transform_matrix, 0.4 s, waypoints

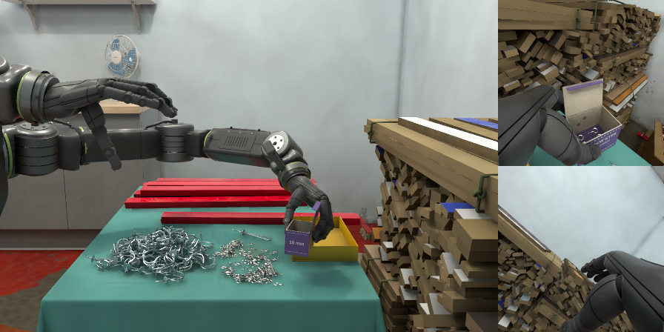R 568 152 1013, 50 47 -73, 53 50 68, 81, tips 13 -10 103, 18 89 104, 3 90 105, -11 90 102, -24 88 86. L 574 476 807, 22 -67 -71, -95 -31 0, 37, tips 13 -12 104, 17 -63 105, 4 -61 105, -11 -59 102, -23 -57 92. Camera 1090 -184 1103, -69 70 -21, 71 70 0
right matrix: -0.686 0.530 0.499 0.568 0.728 0.500 0.469 0.152 -0.001 0.685 -0.729 1.013; gripper: 0.081; thumb: 0.013 -0.010 0.103; index: 0.018 0.089 0.104; middle: 0.003 0.090 0.105; ring: -0.011 0.090 0.102; little: -0.024 0.088 0.086
left matrix: 0.222 -0.949 0.223 0.574 -0.671 -0.314 -0.671 0.476 0.707 -0.001 -0.707 0.807; gripper: 0.037; thumb: 0.013 -0.012 0.104; index: 0.017 -0.063 0.105; middle: 0.004 -0.061 0.105; ring: -0.011 -0.059 0.102; little: -0.023 -0.057 0.092

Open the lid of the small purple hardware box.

right matrix: -0.687 0.530 0.497 0.568 0.727 0.502 0.469 0.151 -0.001 0.683 -0.730 1.012; thumb: 0.013 -0.010 0.104
left matrix: 0.222 -0.949 0.226 0.579 -0.675 -0.317 -0.666 0.494 0.703 -0.004 -0.711 0.758; gripper: 0.022; thumb: 0.013 -0.028 0.102; index: 0.018 -0.054 0.103; middle: 0.004 -0.055 0.104; ring: -0.010 -0.059 0.102
